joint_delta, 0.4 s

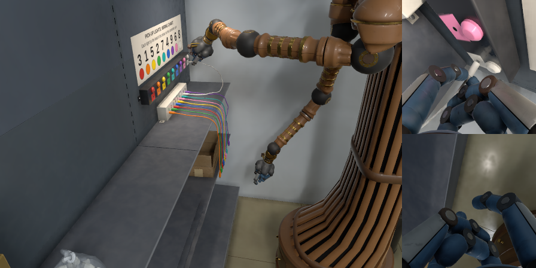R joints 90 28 -135 63 11 -32 -108, 442 -324 381, 30 -2 -95, -82 50 -27, 0, tips 0 28 137, 20 1 179, 0 -25 92, -20 0 178. L joints -19 89 -87 47 59 -59 -99, 864 -401 1167, 59 -33 -74, 81 23 54, 0, tips 0 -29 135, 10 -5 177, 0 27 87, -10 -4 178. Torso joints 397. Base. Camera 379 1310 1641, 23 -85 -48, -97 -23 -5

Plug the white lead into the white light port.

R498499502498502500499500t500507485i500500500m500501512r500500500 L490498506465506510475500t500495489i487504492m500499512r512507494 B500500500
